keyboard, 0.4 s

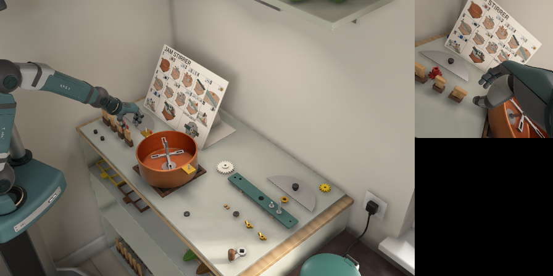R -347 1129 1457, -7 99 12, 82 -1 57, 31, tips 15 23 125, 24 70 125, 6 70 126. Base. Camera 1270, -2 64 77, 100 4 0

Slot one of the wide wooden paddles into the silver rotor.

> a9 f7 w7 q1 j1
